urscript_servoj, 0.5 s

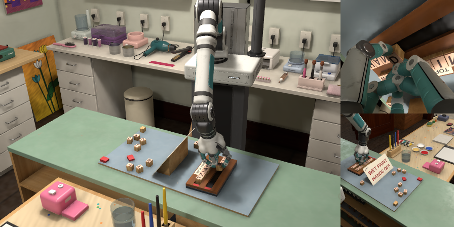R joints -13 51 90 16 51 96, 580 173 55, -22 17 -96, -9 -98 -15, 17, tips 0 -26 148, -14 4 118, 6 10 147, -7 10 148, 20 7 91. Torso joints 723. Base. Camera 1795 496 927, -82 -34 -46, -37 93 -4
servoj([-0.2223, 0.8830, 1.5630, 0.2780, 0.8910, 1.6725])
rq_move(227)
set_thumb([0.000, -0.026, 0.148])
set_index([-0.014, 0.004, 0.118])
set_middle([0.006, 0.010, 0.147])
set_ring([-0.007, 0.010, 0.148])
set_little([0.020, 0.007, 0.091])
set_torso([0.723])
set_base([0.000, 0.000, 0.0000])

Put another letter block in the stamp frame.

servoj([-0.3065, 0.9293, 1.4865, 0.0645, 0.9594, 1.9341])
rq_move(251)
set_thumb([0.000, -0.019, 0.145])
set_index([-0.017, 0.005, 0.115])
set_middle([0.003, 0.005, 0.145])
set_ring([-0.003, 0.005, 0.145])
set_little([0.020, 0.007, 0.093])
set_base([0.000, 0.000, -0.0001])
